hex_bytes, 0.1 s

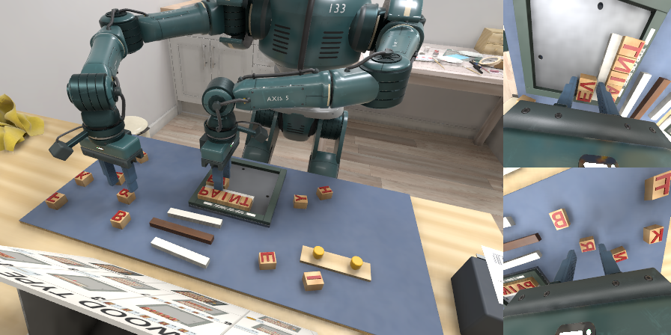R -265 405 448, -1 100 1, -94 -1 35, 42. L -50 424 492, 0 100 0, -29 0 -96, 37. Base. Camera 1248, 3 61 79, 100 -5 0

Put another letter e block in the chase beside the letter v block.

8008008008008008009E080C8067AF80280381DA99800800800
